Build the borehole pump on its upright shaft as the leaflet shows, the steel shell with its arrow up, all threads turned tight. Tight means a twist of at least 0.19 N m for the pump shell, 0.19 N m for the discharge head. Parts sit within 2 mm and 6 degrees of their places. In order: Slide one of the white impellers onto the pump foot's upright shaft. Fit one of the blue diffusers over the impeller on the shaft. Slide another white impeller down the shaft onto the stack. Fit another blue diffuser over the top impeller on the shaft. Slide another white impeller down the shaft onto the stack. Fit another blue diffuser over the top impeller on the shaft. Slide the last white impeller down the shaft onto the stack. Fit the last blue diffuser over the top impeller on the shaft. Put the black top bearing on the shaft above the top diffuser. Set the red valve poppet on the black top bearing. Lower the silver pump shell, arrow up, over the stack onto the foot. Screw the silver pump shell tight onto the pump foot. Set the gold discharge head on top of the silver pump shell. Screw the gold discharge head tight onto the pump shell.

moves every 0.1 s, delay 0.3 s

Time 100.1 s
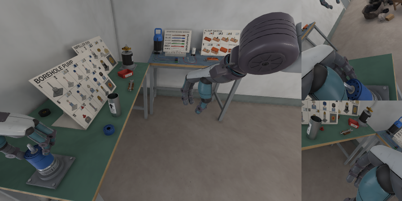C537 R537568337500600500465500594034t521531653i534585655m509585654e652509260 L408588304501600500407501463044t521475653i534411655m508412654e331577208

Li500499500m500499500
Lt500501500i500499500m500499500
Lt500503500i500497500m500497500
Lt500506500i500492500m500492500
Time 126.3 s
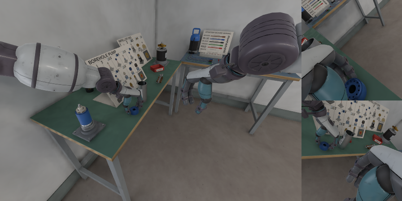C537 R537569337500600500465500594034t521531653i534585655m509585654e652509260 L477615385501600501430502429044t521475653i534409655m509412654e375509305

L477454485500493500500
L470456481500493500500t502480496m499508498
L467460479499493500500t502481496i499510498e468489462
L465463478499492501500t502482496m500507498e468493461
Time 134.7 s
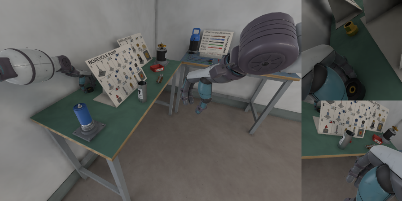C537 R537569337500600500465500594034t521531653i534585655m509585654e652509260 L392615443500600502469502405046t522474653i534407654m509408654e374532309

L499483497t502476494i498516497
L498470489
L496462478500501500500t502475494
L495460467
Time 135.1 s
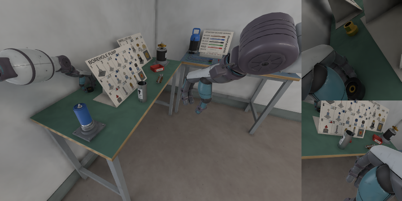C537 R537569337500600500465500594034t521531653i534585655m509585654e652509260 L391615443500600502469502405043t521473653i534408654m509409654e374532308

L496462460t502476494i498514498
L499466456499501499500
L501470453t502477494i498513497m499511497
L504472452t502478495i499513497m499510497
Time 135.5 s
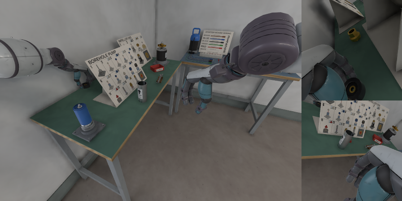C537 R537569337500600500465500594034t521531653i534585655m509585654e652509260 L390599434499600503469503405043t521473653i534409654m509410654e362518296

L507474450499501499500t502479495i499512497
L510475450i499512498
L512476451
L516475453
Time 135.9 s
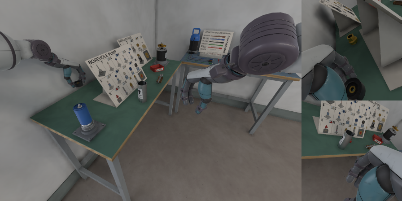C537 R537569337500600500465500594034t521531653i534585655m509585654e652509260 L390589417500600503468503405043t521473653i534409655m508410654e352512283

L519475454
L523475455499501500500
L526475456
L529476458
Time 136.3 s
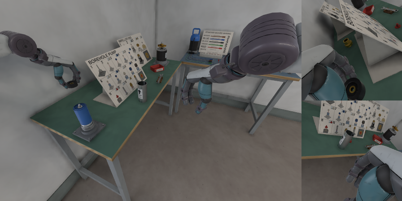C537 R537569337500600500465500594034t521531653i534585655m509585654e652509260 L394579398500600503467503406043t521473653i534409655m508410654e343508267

L532478459498501500500
L534483459
L535488458e493507486
L534497457499502499500e493511487
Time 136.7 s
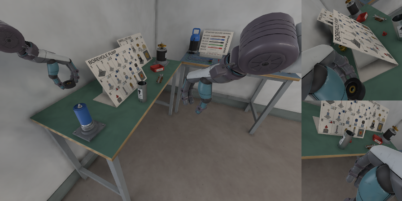C537 R537569337500600500465500594034t521531653i534585655m509585654e652509260 L404568380500600504467503406043t521473653i534409655m508410654e337509255

L531508457
L524518465499502499500
L515524477
L507520490499501500500
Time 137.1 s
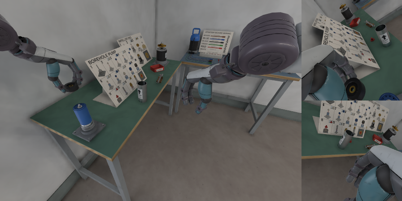C537 R537569337500600500465500594034t521531653i534585655m509585654e652509260 L417564363500600503465503406043t521473653i534409655m508410654e334511248

L503511497
L501503499
hold
hold
